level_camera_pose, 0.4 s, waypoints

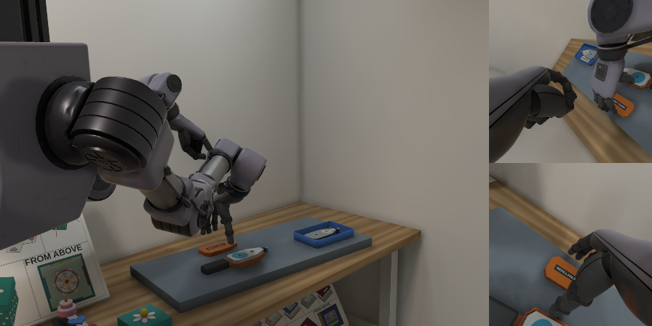R -83 461 1296, -4 100 -4, -65 1 76, 91, tips 15 -6 125, 25 99 126, 5 100 126, -15 100 122, -39 97 106. L -153 282 1355, -9 99 10, -93 -5 -35, 0, tips 33 -78 94, 26 -110 121, 5 -40 64, -11 -38 59, -27 -36 54. Base. Camera 543, -1 21 98, 100 3 0
R479615574496600496435501576091t500500500i500500500m500500500r500500500l500500500 L462570589491599510407495465000t500500500i500500500m500500500r500500500l500500500 B500500500

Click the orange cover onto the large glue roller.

R475616578496600496436500577091t500501500i500499500 Lt500500501
